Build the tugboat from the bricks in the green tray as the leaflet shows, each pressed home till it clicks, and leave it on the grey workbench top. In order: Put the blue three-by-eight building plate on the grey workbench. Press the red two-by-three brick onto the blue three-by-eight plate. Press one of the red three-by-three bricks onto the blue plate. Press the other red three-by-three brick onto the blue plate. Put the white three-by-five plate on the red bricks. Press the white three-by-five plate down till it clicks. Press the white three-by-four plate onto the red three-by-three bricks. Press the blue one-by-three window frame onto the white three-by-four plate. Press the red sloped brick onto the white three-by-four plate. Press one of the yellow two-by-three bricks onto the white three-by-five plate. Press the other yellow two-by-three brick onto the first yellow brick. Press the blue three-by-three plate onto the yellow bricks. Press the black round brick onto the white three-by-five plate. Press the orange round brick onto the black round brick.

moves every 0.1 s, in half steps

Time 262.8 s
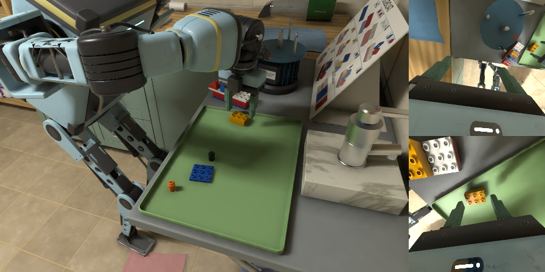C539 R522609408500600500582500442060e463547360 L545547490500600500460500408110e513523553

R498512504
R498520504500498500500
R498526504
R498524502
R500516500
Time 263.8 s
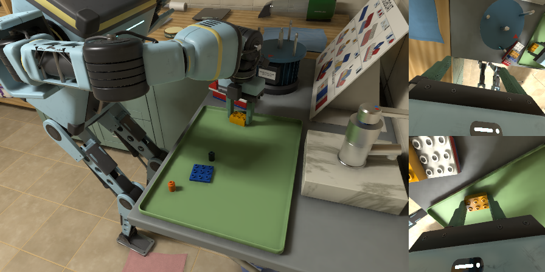C539 R522615409500600500582500443047e463551360 L545547490500600500460500408110e513523553

R500500500500500500460
R500500500500500500490
R500500500500500500490
R500500500500500500490
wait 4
R500490500
R500478500
R500466502500504500500
R500458502498510500500
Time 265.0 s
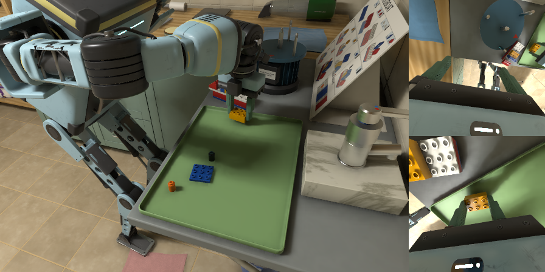C539 R522612409500600500582500443046e463549360 L545547490500600500460500408110e513523553

R498454504498524500500e497468506
R499454508500538500500e497466508
R499456512500550500500e499472510
R500460518500556500500e501474514
R499462524500558500500e502470518
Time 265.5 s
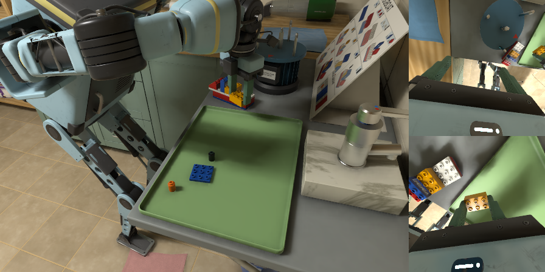C539 R521599412500600500554500416046e463541363 L545547490500600500460500409110e513522553

R499468528500558500500
R498474534500558500500
R496478539500556500500
R498484540500558500500
R498490542500558500500e507478531
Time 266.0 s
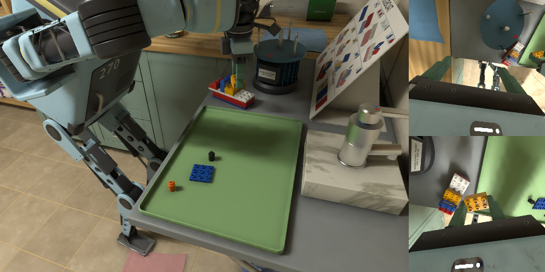C539 R521592422500600500502500400046e465535369 L545547490500600500460500408110e513523553

R497494545500558500500
R497496545500558500500
R497500545500558500500
R497502545500556500500
R498510542500548500500e508490533
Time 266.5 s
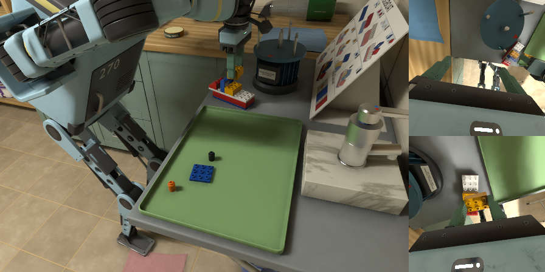C539 R520592434500600499450499413046e467531379 L545547490500600500460500408110e513523553

R498518536500538500500
R498522522502522500500
R499520510502508500500
R500512502
R500504500
